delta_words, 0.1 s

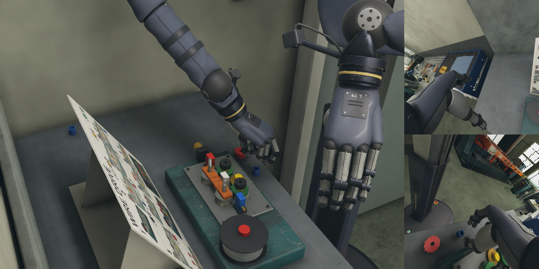R 138 793 917, 1 100 0, 95 -1 -32, 30, tips 15 25 124, 23 69 125, 6 71 125, -10 40 65, -21 39 59. L 194 500 539, 0 100 0, 26 0 97, 96, tips 15 12 123, 21 -106 124, 4 -106 125, -13 -107 122, -28 -104 102. Camera 1739, 0 62 78, 100 0 0

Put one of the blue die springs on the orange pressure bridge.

R right 3 down 12 away 3 cw 1 open 4t500497500i500502500m500501501r500500501l500500500 L right 0
